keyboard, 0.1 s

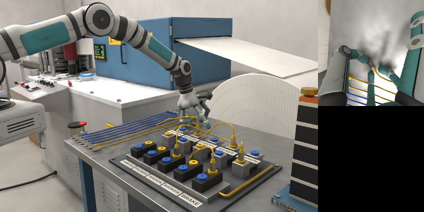R 148 382 1118, 26 97 1, -96 26 -4, 36, tips 0 -25 133, 112 -36 129, 16 21 133, -15 21 133, -113 -37 129. Base. Camera 1189, -1 26 97, 100 3 0

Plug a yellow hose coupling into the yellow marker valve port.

> x8 thumb 0 2 0 middle -1 -2 0 ring 2 -2 0
